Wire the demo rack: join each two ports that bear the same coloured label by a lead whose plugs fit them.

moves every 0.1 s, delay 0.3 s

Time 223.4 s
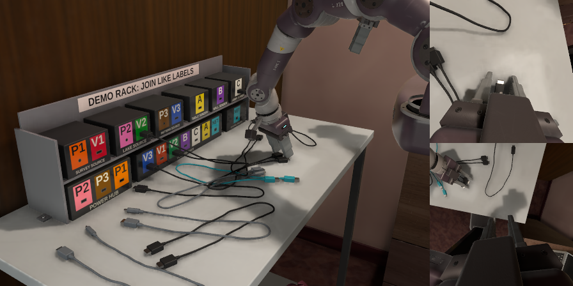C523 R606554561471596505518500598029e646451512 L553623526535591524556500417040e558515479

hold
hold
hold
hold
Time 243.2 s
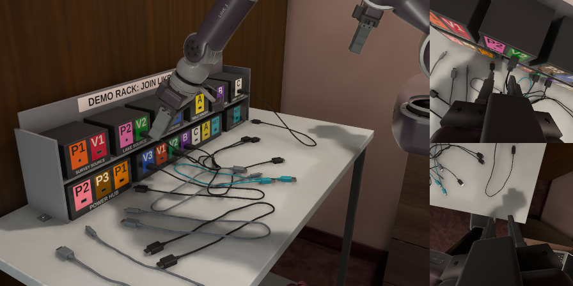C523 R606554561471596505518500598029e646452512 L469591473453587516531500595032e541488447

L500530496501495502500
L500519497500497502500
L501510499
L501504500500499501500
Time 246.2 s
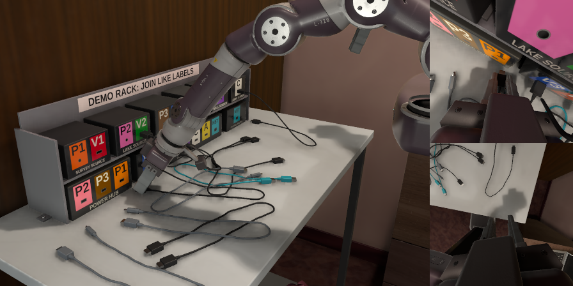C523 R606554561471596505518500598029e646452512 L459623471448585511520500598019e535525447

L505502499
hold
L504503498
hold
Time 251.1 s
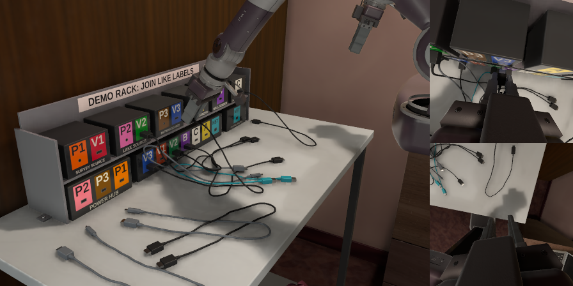C523 R606554561471596505518500598029e646452512 L486592512455585528553500585019e550496464

L495500502
L494500503
L492500504
L489500507501500501500
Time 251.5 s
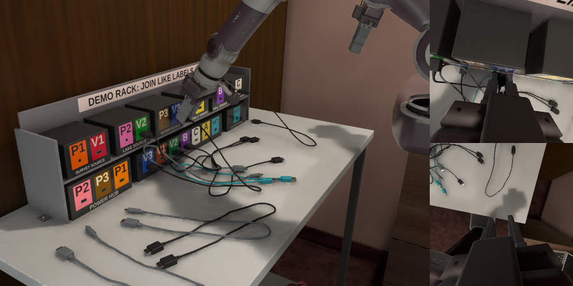C523 R606554561471596505518500598029e646452512 L482592513455585528553500585019e549497464

L487499508502500502500
hold
hold
L495499503
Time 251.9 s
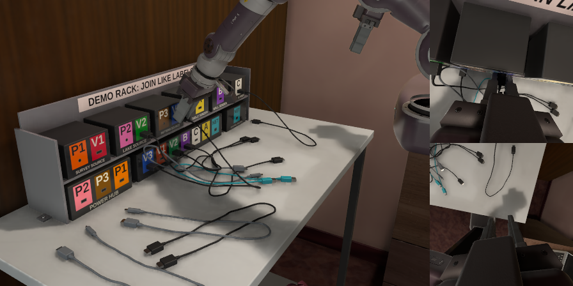C523 R607554560471596505518500598029e646452512 L480592514455585527553500585019e547499465

L500499499501500501500
L501499499
L501499499
hold
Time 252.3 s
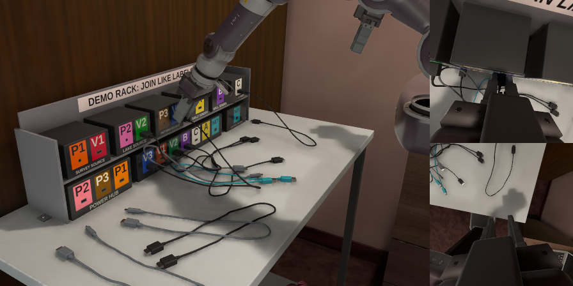C523 R607554560471596506518500598029e646452512 L480592514455585528553500585019e547499465

hold
L501499499500500500513
hold
hold
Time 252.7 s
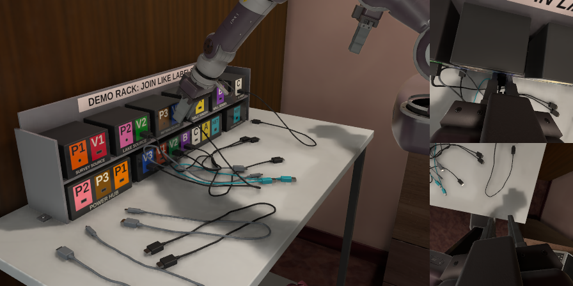C523 R606554561471596505518500598029e646452512 L480592514455585528553500585019e548499465

hold
L502498498
L506490495
L512482490
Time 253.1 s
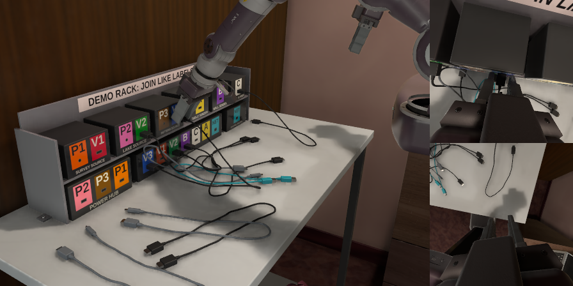C523 R606554561471596505518500598029e646452512 L480592514455585528553500585032e548498465

L521479476500499500500
L524482460499498499497
L508488448499497498500
L489496444499496498500
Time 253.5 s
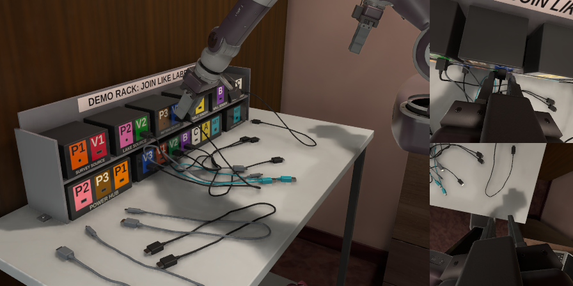C523 R606554561472596505518500598029e646452512 L484587511455585528553500585032e550494463

Re500501501 L482500453499496498500e481487482
Re500501500 L483501465e484492486
L485500470499498499500e490499485
Re500500499 L486498468500498499500e495504481
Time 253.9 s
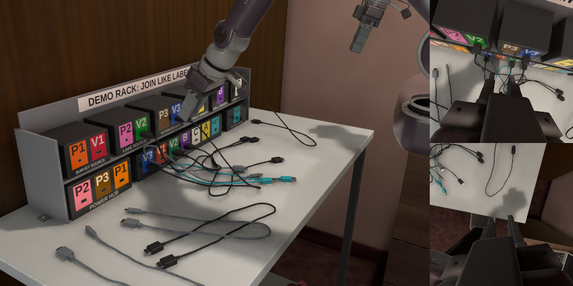C523 R606554561471596505518500598029e646452512 L485583489455586525548500587029e552482452

L482497457500498499500e492504475
Re499499501 L476498447499497499500e489505471
L473501442499496498500e486507470
L473502441499496498500
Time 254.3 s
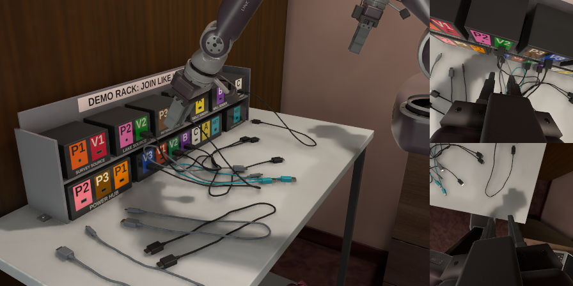C523 R606554561471596505518500598029e646452511 L478583476456587523545500589029e547481446

L474509443499496499500
L477520448499496499500
L483536460499496498500
L489550473498496498500
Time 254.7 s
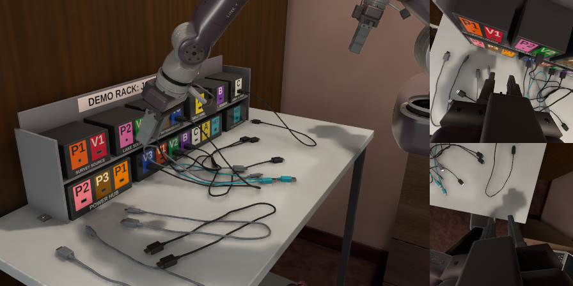C523 R606554561471596505518500598029e646452512 L466584450457588520540499591029e542484432

L494552485498496499500
L498546493499496499500
L500533497499496500500
L501521499499497500500
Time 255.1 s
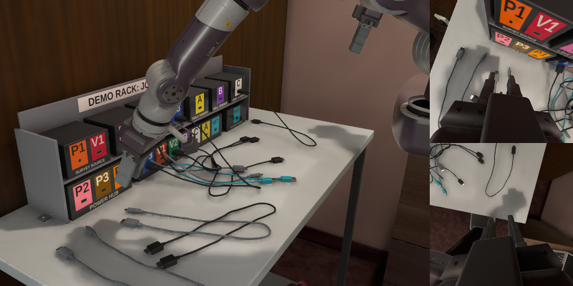C523 R606554560471596505518500598029e646452512 L459602434459590516535499594029e533498424

L501511500
L501504500
L502501500
hold
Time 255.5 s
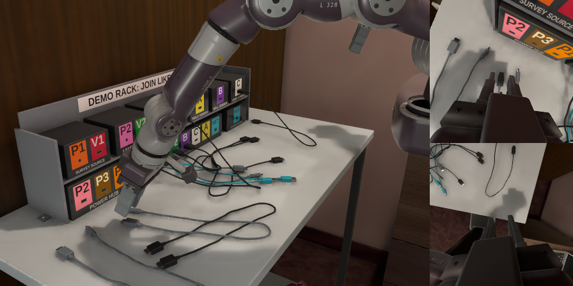C523 R606554561471596505518500598029e646452512 L459615433460591513531500595029e528510423

L501499500
hold
hold
hold
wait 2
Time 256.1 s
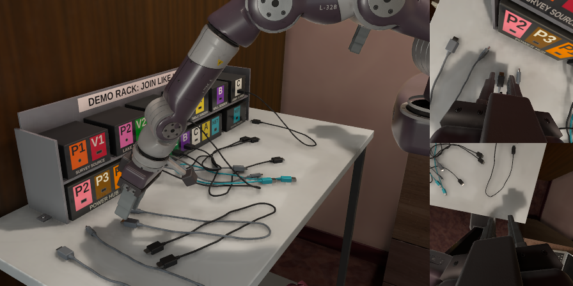C523 R606554561472596505518500598029e646452512 L459616433460591513531500595029e528511424

L502498501
hold
L501499500
hold
L503502499500499500500
L508507499
L510511499500499500500
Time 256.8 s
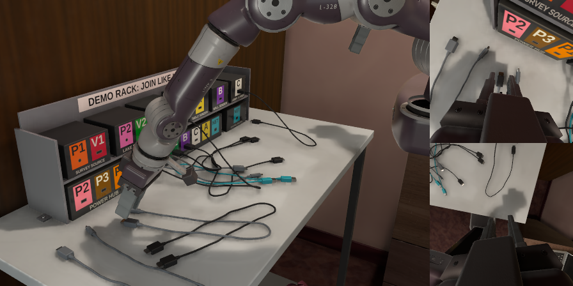C523 R606554561472596505518500598029e646452512 L459616433460591513531500595029e528511424

L506512499
L502511500
L501509500
L501504500
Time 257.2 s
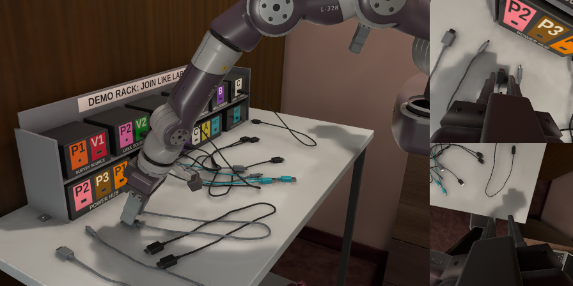C523 R606554561472596505518500598029e646452512 L461619433460591513529500596029e529513424

L501501500
L501500500
hold
hold
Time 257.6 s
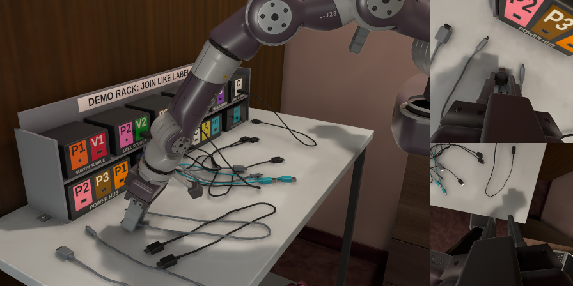C523 R606554561472596505518500598029e646452512 L461623433460591512529500596029e528516424

L501500500500500500471
hold
hold
hold
hold
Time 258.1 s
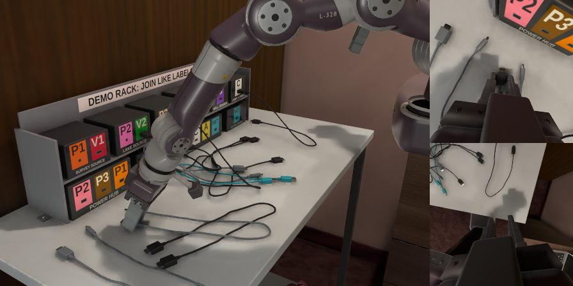C523 R606554561472596505518500598029e646452512 L462623433459591512529500596017e528516424

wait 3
L501492500
L502482503
L504469514500502500500
L507462528500505500500
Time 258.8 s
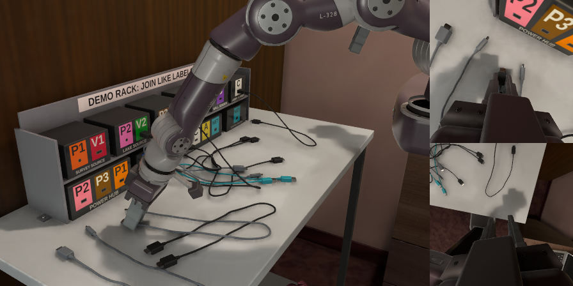C523 R606554561471596505518500598029e646452512 L462623433459591512529500596016e528516424

L511474542500508500500
L510492551500510500500
L499506549500511499500
L488513539501511499500
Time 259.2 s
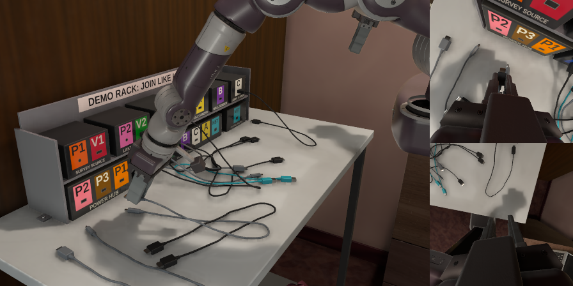C523 R606554560472596506518500598029e646452512 L463611439460590514533500595016e531506427

L485513525501509500500
L487508513501506501500
L492503506501504501500
L498501502
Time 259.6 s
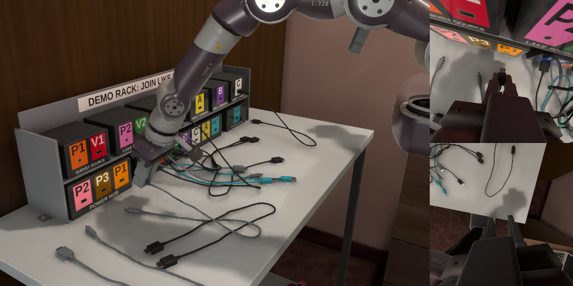C523 R606554561472596505518500598029e646452512 L461614461464591520548500588016e530509437

L500499501
hold
hold
hold
